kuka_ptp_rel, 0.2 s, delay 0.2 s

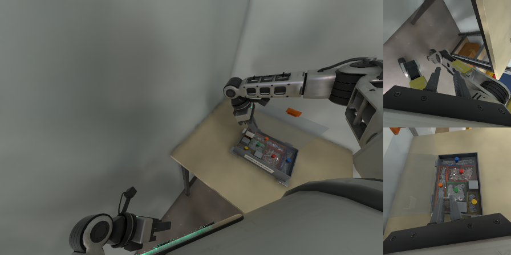R joints 80 54 -105 91 78 -106 -7, 366 -393 911, -43 -47 -78, -74 67 0, 13. L joints -34 4 -12 132 31 -95 172, 163 60 816, -9 -56 -82, -37 -75 55, 32. Torso joints 471. Base. Head -18 50. Camera 113 -24 1339, 61 -20 -77, -31 -95 0

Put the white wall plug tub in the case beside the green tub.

R: PTP_REL {A1 -1.71, A2 -0.99, A3 -0.23, A4 -1.92, A5 -0.60, A6 1.58, A7 -0.49}
R: GRIP(0.0)
